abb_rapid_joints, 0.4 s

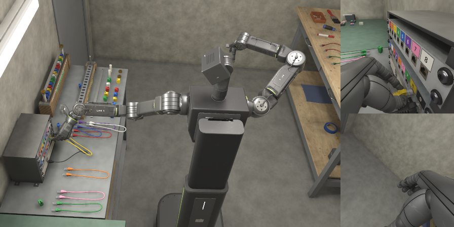R joints 126 44 -112 108 82 -69 65, 545 -159 354, 0 0 -100, 100 0 0, 81, tips 13 -10 103, 18 89 104, 3 90 105, -11 90 102, -24 88 86. L joints 35 31 92 74 -73 -60 101, 80 805 106, -2 66 -76, 100 1 -3, 2, tips 13 -28 105, 14 -49 106, 6 -38 53, -8 -36 47, -18 -35 43. Torso joints 813. Base. Camera -1159 343 1588, 70 -7 -71, -2 -100 8
T_ROB_R: MoveAbsJ [126.5,44.3,-112.4,108.0,82.2,-68.6,65.3], vmax, fine, tool0;
T_ROB_R: g_MoveTo 80.6;
T_ROB_R: Set_thumb [12.5,-10.3,103.3];
T_ROB_R: Set_index [17.8,89.0,104.3];
T_ROB_R: Set_middle [3.3,89.6,105.3];
T_ROB_R: Set_ring [-10.6,89.9,102.2];
T_ROB_R: Set_little [-23.7,87.8,85.8];
T_ROB_L: MoveAbsJ [35.0,30.5,91.9,74.2,-73.5,-60.3,100.9], vmax, fine, tool0;
T_ROB_L: g_MoveTo 2.5;
T_ROB_L: Set_thumb [13.0,-28.4,104.6];
T_ROB_L: Set_index [14.3,-49.3,106.0];
T_ROB_L: Set_middle [5.7,-37.8,53.1];
T_ROB_L: Set_ring [-8.4,-36.0,46.9];
T_ROB_L: Set_little [-18.2,-34.7,42.7];
Set_torso [812.6];
Set_base [0.0,0.0,0.0];

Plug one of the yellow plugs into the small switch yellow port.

T_ROB_L: MoveAbsJ [34.9,30.6,91.9,74.1,-73.5,-60.3,101.0], vmax, fine, tool0;
T_ROB_L: g_MoveTo 0.0;
T_ROB_L: Set_thumb [14.5,-41.6,100.5];
T_ROB_L: Set_index [15.8,-35.9,101.0];
T_ROB_L: Set_middle [5.7,-37.3,53.8];
T_ROB_L: Set_ring [-8.6,-35.8,46.6];
T_ROB_L: Set_little [-17.8,-34.7,42.6];
Set_base [0.1,0.0,0.0];
